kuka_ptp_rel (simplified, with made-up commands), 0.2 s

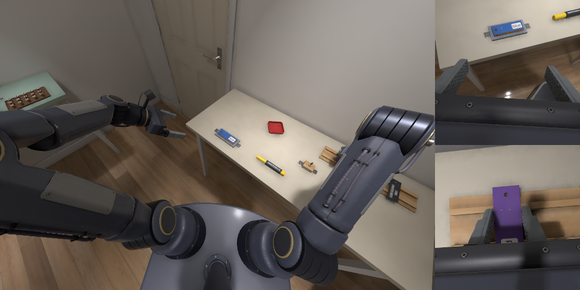R joints 11 44 -47 91 80 19 103, 501 -581 30, 47 -31 -82, -55 -84 0, 39. L joints 14 1 -8 115 37 53 79, 420 235 233, 43 -61 -67, -81 -58 1, 110. Torso joints 531. Base. Camera 43 10 683, 56 8 -83, 15 -99 0

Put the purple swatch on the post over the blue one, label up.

R: PTP_REL {A1 -0.43, A2 -0.20, A3 -0.46, A4 0.10, A5 -0.57, A6 0.20, A7 0.65}
R: GRIP(35.3)
